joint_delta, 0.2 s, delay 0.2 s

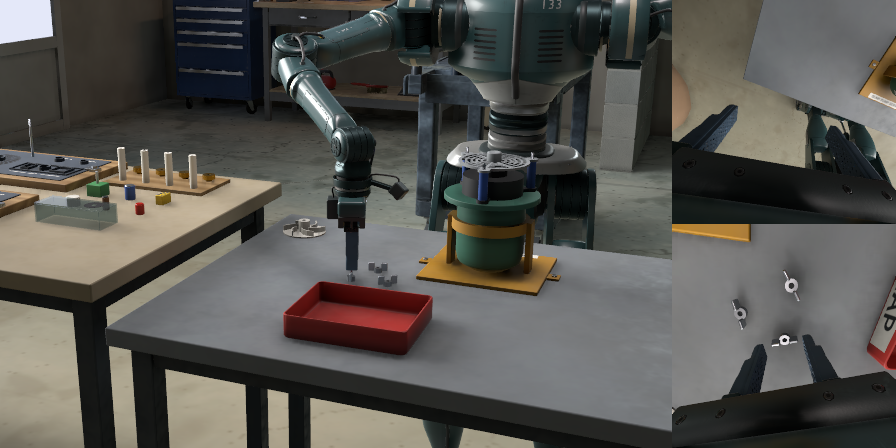R joints 78 41 -103 81 -96 68 -60, 509 -249 42, 0 0 -100, 98 20 0, 46. L joints 18 110 -7 128 112 -87 33, 299 373 310, 0 0 -100, 0 -100 0, 110. Torso joints 425. Base. Camera 2080 114 599, -93 -23 -29, -24 97 0

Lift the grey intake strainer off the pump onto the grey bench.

R584516517605530583574500 L500499497501497502501500 T502 B500500500
